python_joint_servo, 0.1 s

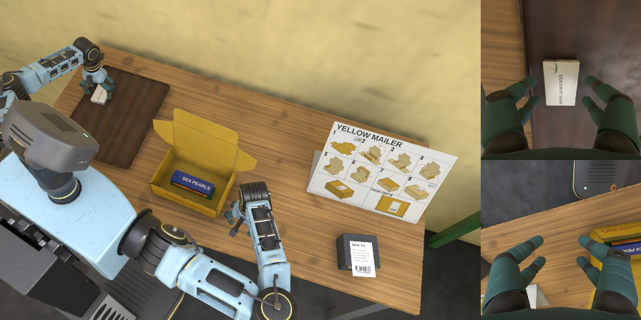R joints 33 99 -45 137 87 -77 -48, 318 -335 969, 0 0 -100, 0 100 0, 50, tips 19 -33 131, 19 33 131, -19 33 131, -19 -33 131. L joints 50 53 -56 64 69 -80 115, 521 436 839, -1 0 -100, 33 -94 0, 68, tips 18 42 131, 19 -42 131, -19 -42 131, -19 43 131. Torso joints 741. Base. Camera -77 -424 2085, 45 17 -88, 51 -85 10
right.servo_j([0.584, 1.723, -0.781, 2.389, 1.515, -1.347, -0.842])
right.gripper.move(0.050)
right.move_thumb(0.019, -0.033, 0.131)
right.move_index(0.019, 0.033, 0.131)
right.move_middle(-0.019, 0.033, 0.131)
right.move_ring(-0.019, -0.033, 0.131)
left.servo_j([0.874, 0.919, -0.985, 1.109, 1.212, -1.401, 2.012])
left.gripper.move(0.068)
left.move_thumb(0.018, 0.042, 0.131)
left.move_index(0.019, -0.042, 0.131)
left.move_middle(-0.019, -0.042, 0.131)
left.move_ring(-0.019, 0.043, 0.131)
torso.move(0.741)
base.move(0.000, 0.000, 0.000)

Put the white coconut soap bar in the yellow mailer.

right.servo_j([0.584, 1.725, -0.781, 2.390, 1.515, -1.346, -0.842])
right.gripper.move(0.049)
right.move_thumb(0.019, -0.032, 0.131)
right.move_middle(-0.019, 0.032, 0.131)
left.servo_j([0.852, 0.899, -0.989, 1.077, 1.200, -1.361, 2.001])
left.gripper.move(0.069)
left.move_thumb(0.019, 0.043, 0.131)
left.move_middle(-0.019, -0.042, 0.132)
left.move_ring(-0.019, 0.042, 0.132)
